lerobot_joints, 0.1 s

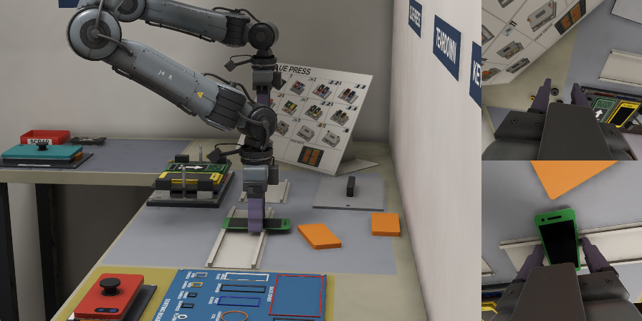R joints -24 14 -17 92 -12 -64 30, 222 -208 22, 0 0 -100, 3 -100 0, 77. L joints -38 -7 15 119 -23 -80 7, 193 283 143, 0 0 -100, -1 -100 0, 42. Torso joints 765. Base. Camera 380 -1779 556, -12 96 -25, 99 12 -1
{"right_j1.pos": -24.4, "right_j2.pos": 14.2, "right_j3.pos": -16.9, "right_j4.pos": 92.1, "right_j5.pos": -12.1, "right_j6.pos": -63.8, "right_j7.pos": 30.4, "right_grip.pos": 82, "left_j1.pos": -38.2, "left_j2.pos": -6.8, "left_j3.pos": 14.8, "left_j4.pos": 118.9, "left_j5.pos": -23.4, "left_j6.pos": -79.7, "left_j7.pos": 6.7, "left_grip.pos": 44, "t1.pos": 764.7, "forward.pos": 0.0, "left.pos": 0.0, "turn_left.pos": 0.0}

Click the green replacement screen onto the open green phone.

{"right_j1.pos": -24.4, "right_j2.pos": 14.2, "right_j3.pos": -16.9, "right_j4.pos": 92.1, "right_j5.pos": -12.1, "right_j6.pos": -63.9, "right_j7.pos": 30.4, "right_grip.pos": 60, "left_j1.pos": -38.2, "left_j2.pos": -6.8, "left_j3.pos": 14.8, "left_j4.pos": 118.9, "left_j5.pos": -23.4, "left_j6.pos": -79.7, "left_j7.pos": 6.7, "left_grip.pos": 44, "t1.pos": 764.7, "forward.pos": -0.1, "left.pos": -0.1, "turn_left.pos": 0.0}
